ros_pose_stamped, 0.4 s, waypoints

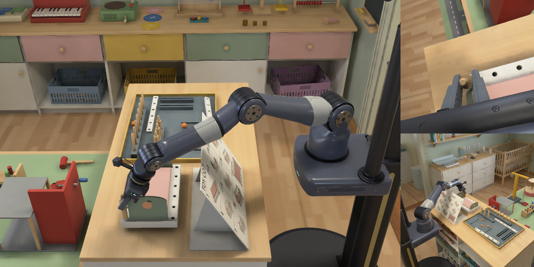R 788 264 115, 50 0 -87, -1 -100 0, 19. Base. Camera 509 1391 1196, 1 -81 -58, -100 0 -2
pose: {position: {x: 0.7883, y: 0.2638, z: 0.1153}, orientation: {x: 0.966, y: -0.005, z: 0.259, w: 0.001}}
gripper: {position: 0.0188}
base: {forward: 0.0000, left: 0.0000, turn_left: 0.000}

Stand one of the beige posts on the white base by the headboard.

pose: {position: {x: 0.7891, y: 0.2642, z: 0.1105}, orientation: {x: 0.966, y: -0.005, z: 0.259, w: 0.002}}
gripper: {position: 0.0003}
base: {forward: 0.0000, left: -0.0001, turn_left: 0.000}
